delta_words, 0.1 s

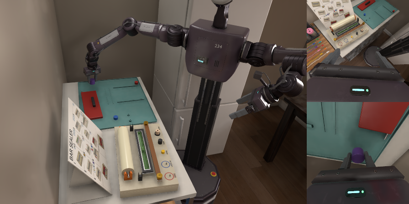R -391 886 1512, -12 98 17, -81 0 -58, 39. L 367 542 768, -59 74 33, 49 0 87, 110. Base. Camera 1830, 4 57 82, 100 -6 0

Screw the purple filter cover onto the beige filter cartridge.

R right 25 up 12 near 28 ccw 6 close 6 L right 0 tipaway 0 B500500500
